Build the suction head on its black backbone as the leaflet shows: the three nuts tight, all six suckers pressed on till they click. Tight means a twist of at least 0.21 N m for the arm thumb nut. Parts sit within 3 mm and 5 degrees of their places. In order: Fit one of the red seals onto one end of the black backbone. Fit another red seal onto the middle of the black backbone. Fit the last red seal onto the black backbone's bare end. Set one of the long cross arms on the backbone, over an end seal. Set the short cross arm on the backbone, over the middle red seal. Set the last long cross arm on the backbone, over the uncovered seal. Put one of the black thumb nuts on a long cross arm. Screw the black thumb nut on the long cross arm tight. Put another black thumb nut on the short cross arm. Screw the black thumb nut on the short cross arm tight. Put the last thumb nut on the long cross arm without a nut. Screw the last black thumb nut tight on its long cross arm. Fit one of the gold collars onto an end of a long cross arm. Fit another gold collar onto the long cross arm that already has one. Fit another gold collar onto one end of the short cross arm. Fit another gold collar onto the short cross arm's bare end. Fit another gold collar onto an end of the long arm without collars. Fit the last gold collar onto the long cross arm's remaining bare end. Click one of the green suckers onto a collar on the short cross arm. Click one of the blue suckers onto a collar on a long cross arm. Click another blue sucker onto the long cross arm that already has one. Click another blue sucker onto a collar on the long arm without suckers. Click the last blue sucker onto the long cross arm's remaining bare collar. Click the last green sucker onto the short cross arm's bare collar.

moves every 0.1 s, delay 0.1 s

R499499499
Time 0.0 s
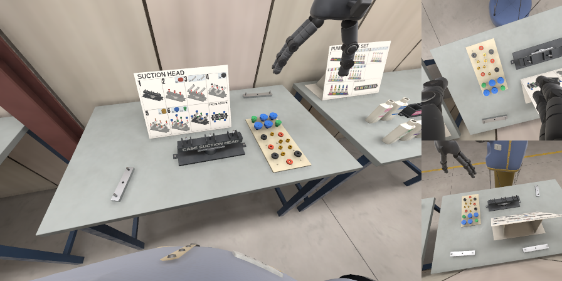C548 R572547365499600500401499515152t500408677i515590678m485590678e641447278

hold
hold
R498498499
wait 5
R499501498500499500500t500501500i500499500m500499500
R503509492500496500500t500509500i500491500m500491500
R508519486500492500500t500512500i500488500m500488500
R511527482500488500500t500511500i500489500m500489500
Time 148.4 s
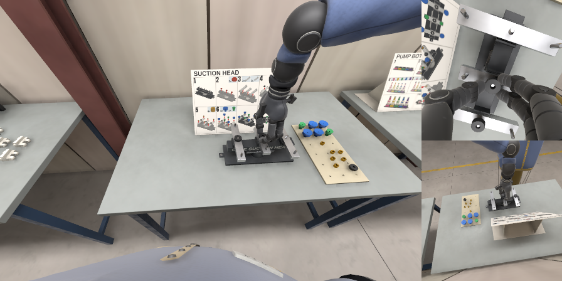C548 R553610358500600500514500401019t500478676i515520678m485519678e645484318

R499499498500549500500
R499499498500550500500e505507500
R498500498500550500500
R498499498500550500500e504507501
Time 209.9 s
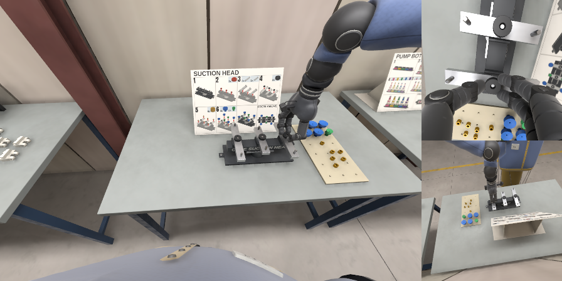C548 R578610360500600500491500600022t500477677i515520678m485521678e665495304

R498499499500503500500t500496500i500504500m500503500
R499498499500502500500m500503500
R499498499500498500500m500503500
R499498499500492500500e501499498
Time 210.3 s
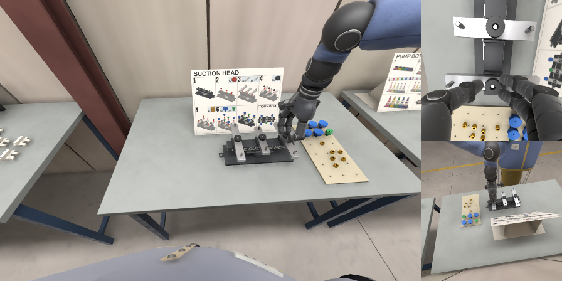C548 R578610360500600500496500600029t500473677i515524678m485524678e665496304

R499497499500478500500i500501500
R500497500500463500500t500501500e501497497
R500498500500454500500
R499498500500450500500e499497498
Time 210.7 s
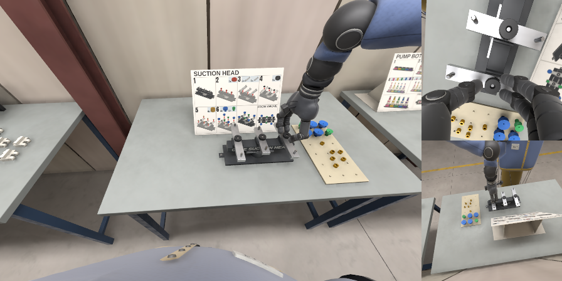C548 R578610360500600500458500591030t500473677i515525678m485525678e664494303

R499499499500450500500
R499498499500450500500e499498498
R499498499500451500500
R499498500500451500500e498497499
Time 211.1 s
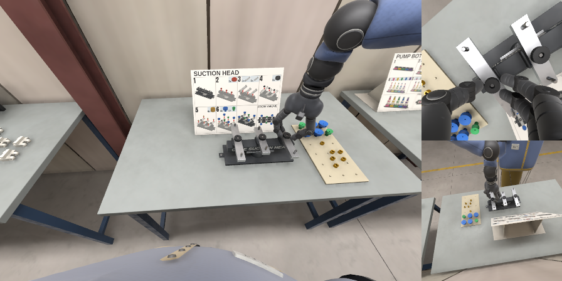C548 R578610360500600500408500539030t500473677i515525678m485525678e664492303

R499499500500451499500
R499499500500450499500e498497500
R499499500499450500500
R499499500499451500500e500497498
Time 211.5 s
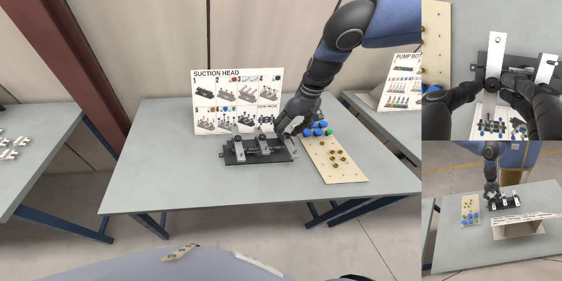C548 R578610360500600500405500468030t500473677i515525678m485525678e663490303

R498499500500451500500
R498498499500450500500e499496498
R498498499500450500500
R498498499500450500500e499496498
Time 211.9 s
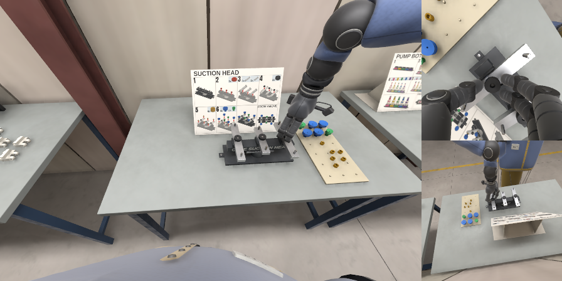C548 R578610360500600500450500414030t500473677i515525678m485525678e662488302

R498499499500450500500
R498499499500450500500e499497499
R498499499500451500500
R498498499500450500500e498496499
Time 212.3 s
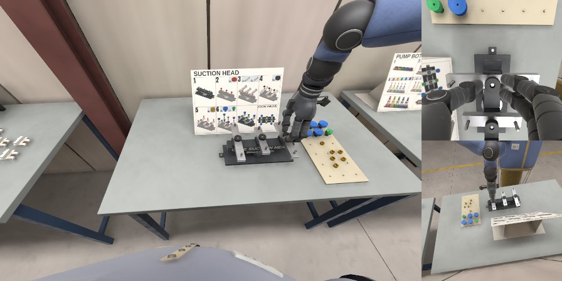C548 R578610360500600500520500402030t500473677i515525678m485525678e661486302

R498499499500451500500
R498499499500450500500e499497498
R499500498500450500500
R499500498500451500500e498498499
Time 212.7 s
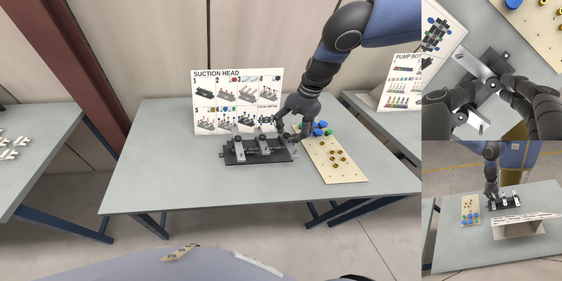C548 R577610360500600500580500440030t500473677i515525678m485525678e660484302

R499500499500460500500
R498499499500474500500t500501500m500499500
R499498499500486500500t500506500i500495500m500495500
R499498499500493500500
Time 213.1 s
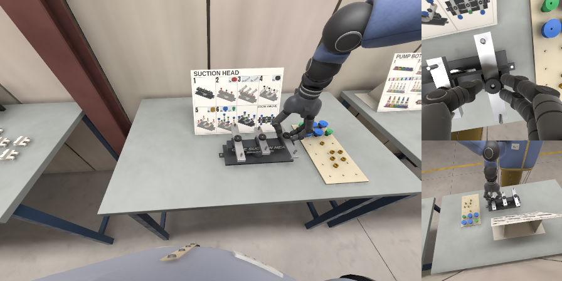C548 R577610360500600500599500486029t500474677i515525678m485525678e659483302

Rt500506500m500495500
Rt500500499i500499500m500495500
Rt500502499m500499500
Rt500506498i500497499m500497499
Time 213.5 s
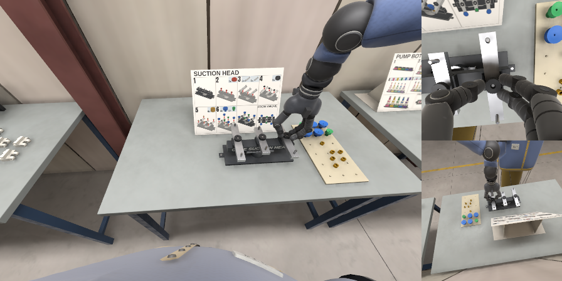C548 R577610360499600500600501490022t500477677i515522678m485520679e659483302

Rt500509497i500495498m500496498
R499499500500513500500
R499499500500532500500e502503500
R499499500500546499500i500495499m500495498
R499498499501550499500t500508498m500494498
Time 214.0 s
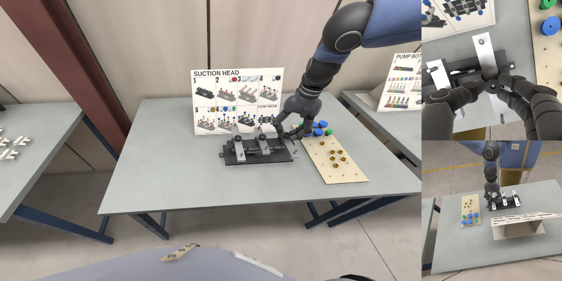C548 R577610360499600500592500461020t500478676i515521678m485520678e659484302

R499498499501550500500t500509497i500494498m500493498e506508499
R500499499501550500500
R500499499500551500500t500510497m500494498e504507500
R499498499500550500500
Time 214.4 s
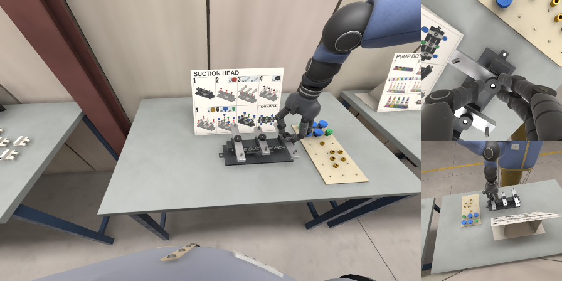C548 R577611360500600500542500409019t500478677i515520677m485519678e661487302

R499498499500550500500e504506500
R499499499500550500500
R499499498500550500500e504506500
R499499498500550500500
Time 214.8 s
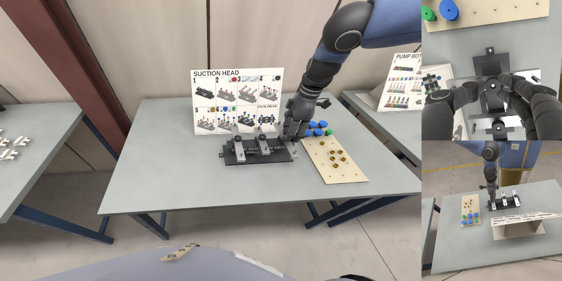C548 R578611360500600500471500404019t500478677i515520677m485519678e662489302

R499498498500550499500
R499499498500551499500e504506500
R498499498501551500500
R498498498501550500500e504506499
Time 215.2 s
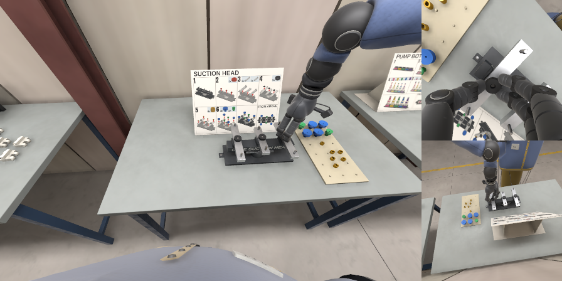C548 R578611360500600500414500449019t500478677i515520677m485519678e663491303

R498499498500550500500
R498499498500550500500e503506500
R498499498500549500500
R498498498500548500500e503506500
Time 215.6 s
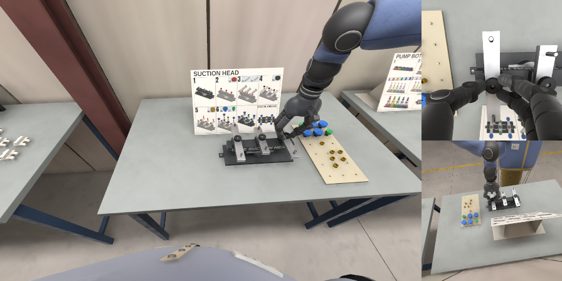C548 R578610360500600500402500519019t500478677i515520677m485519678e663492303

R498499499500548500500
R497499499501548500500e504506500
R497498499501548500500
R497498499501548500500e504506499
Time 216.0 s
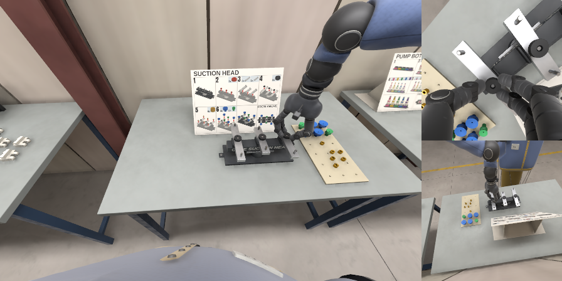C548 R578611360500600500437500578019t500478677i515520677m485519678e664494304

R497499499500545500500t500507498i500497500m500496499
R497499499500533500500t500502500i500499500m500499500
R498499500500520500500t500499500i500501500m500501500e503503499
R498499500501510500500t500497500i500502500m500502500
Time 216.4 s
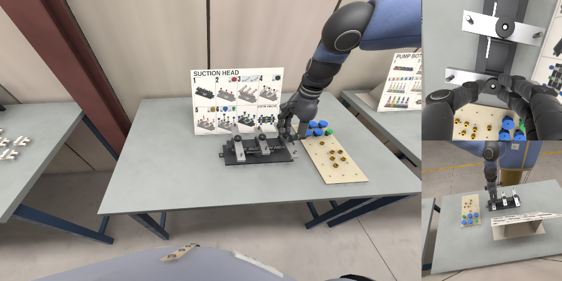C548 R578611359500600499489501599021t500478677i515521678m485520678e664495304

R498499499501504500500t500496500i500504500m500503500
R499498499500502500500i500504500m500504500
Ri500501500
R499498500500495500500t500498500i500501500
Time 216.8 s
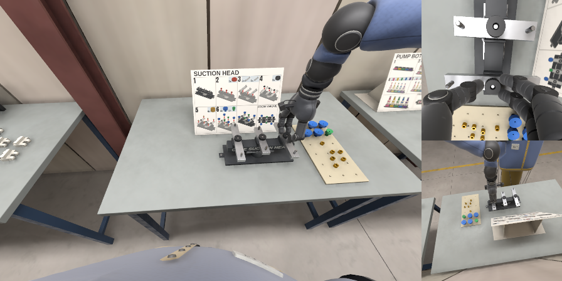C548 R578610360500600500496500600028t500474677i515524678m485524678e665495304

R499498499500486500500t500499499
R499497499500471500500i500501500m500501500e501499497
R499497499500458500500
R499498499500451500500e500497498
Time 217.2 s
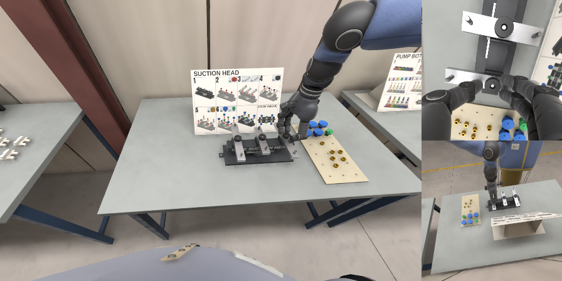C548 R578610360500600500466500594030t500473677i515525678m485525678e665494303

R499499500500450500500
R499499500500450500500e499497499
R499499500500450500500
R499498500500450499500e500497498
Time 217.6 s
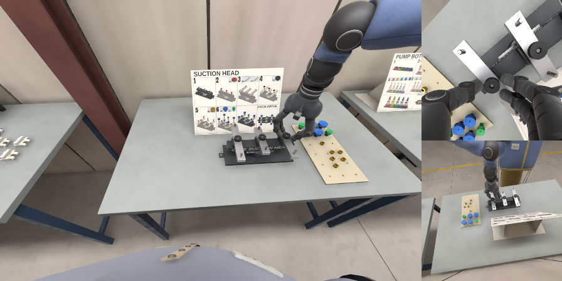C548 R578610360500600500412500548030t500473677i515525678m485525678e664493303

R499498500500451499500
R499498500499451500500e499496498
R499499500499451500500
R499499499500450500500e500497498
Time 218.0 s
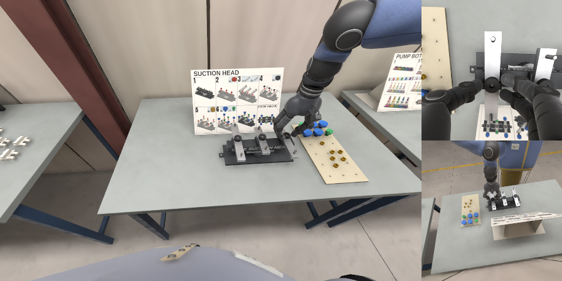C548 R578610360500600500403500478030t500473677i515525678m485525678e663491303

R499499499500450500500
R498498500500450500500e500497498
R498498500500450500500
R498498499500450500500e497496499
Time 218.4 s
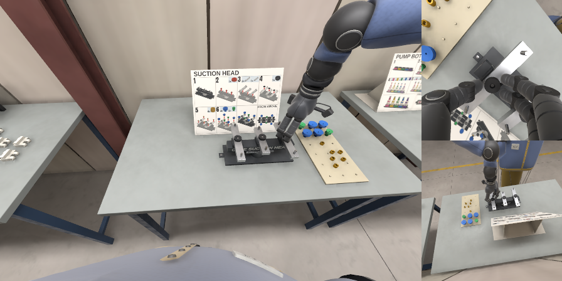C548 R578610360500600500442500418030t500473677i515525678m485525678e662489302

R498499499500451500500
R498499499500451500500e499497499
R498499499500451500500
R498498499500450500500e498496499
